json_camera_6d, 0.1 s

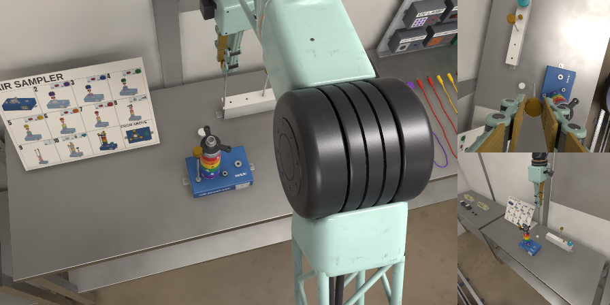R -5 -218 1022, -5 41 91, 34 87 -37, 26. Base. Camera 2151, 5 -42 -91
{"arm": {"position": [-0.005, -0.218, 1.022], "rotation": [0.940, -0.289, 0.184, 0.338, 0.866, -0.369], "gripper": 0.026}, "base": [0.000, 0.000, 0.000]}

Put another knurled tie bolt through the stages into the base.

{"arm": {"position": [-0.015, -0.207, 1.006], "rotation": [0.794, -0.533, 0.293, 0.605, 0.737, -0.301], "gripper": 0.012}, "base": [0.000, 0.000, 0.000]}
